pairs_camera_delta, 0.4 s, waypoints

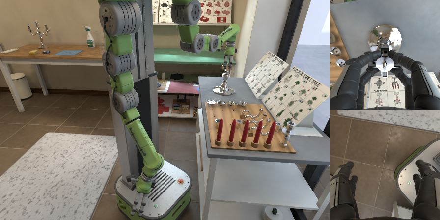R -143 450 988, -37 86 34, -14 -42 90, 126, tips 18 -74 147, 18 74 147, -18 74 147, -18 -74 147. L 471 -331 1499, 0 87 49, 24 -48 84, 12, tips 19 13 146, 18 -15 146, -18 -15 147, -18 15 147. Base. Camera 1379, -1 -87 -49

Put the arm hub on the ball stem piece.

R: position x=+0 y=+0 z=+0 thumb thumb_x=+0 thumb_y=+0 thumb_z=+0 index index_x=+0 index_y=+0 index_z=+0 middle middle_x=+0 middle_y=+0 middle_z=+0 ring ring_x=+0 ring_y=+0 ring_z=+0 | L: position x=+0 y=+1 z=+0 rotation rx=+0.0 ry=+0.0 rz=+0.1 grip=+9 thumb thumb_x=+0 thumb_y=+8 thumb_z=+0 index index_x=+0 index_y=-7 index_z=+0 middle middle_x=+0 middle_y=-7 middle_z=+0 ring ring_x=+0 ring_y=+8 ring_z=+0 | base forward=+0 left=+0 turn_left=+0.0
